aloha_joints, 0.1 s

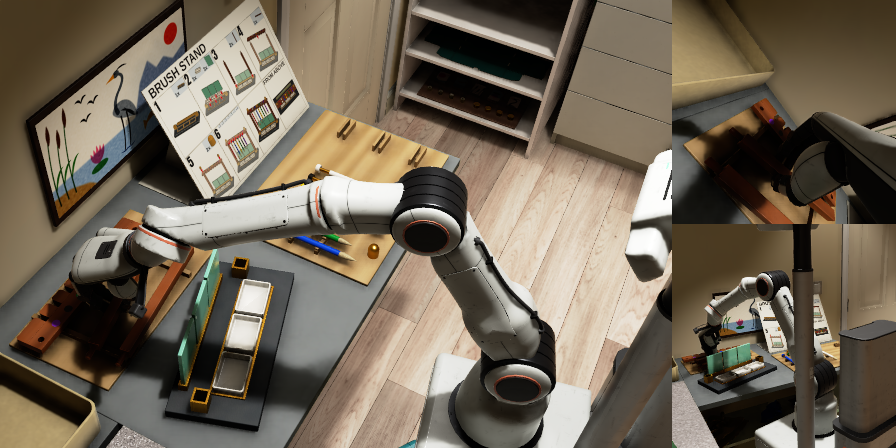R joints -6 26 89 -33 35 8, 770 30 949, 0 -20 -98, 100 3 -1, 14, tips 22 49 176, 33 84 178, 9 84 178, -14 57 88, -30 56 79. Torso joints 461. Base. Camera 221 838 2159, 13 -67 -73, -96 -26 7
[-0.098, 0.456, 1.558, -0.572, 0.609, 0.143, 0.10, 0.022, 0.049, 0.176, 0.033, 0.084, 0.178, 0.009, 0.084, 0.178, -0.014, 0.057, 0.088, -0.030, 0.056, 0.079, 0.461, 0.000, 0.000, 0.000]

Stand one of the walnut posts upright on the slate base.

[-0.095, 0.415, 1.528, -0.518, 0.682, 0.055, 0.00, 0.025, 0.079, 0.165, 0.031, 0.069, 0.173, 0.008, 0.070, 0.171, -0.015, 0.058, 0.084, -0.030, 0.057, 0.076, 0.461, 0.000, 0.000, 0.000]
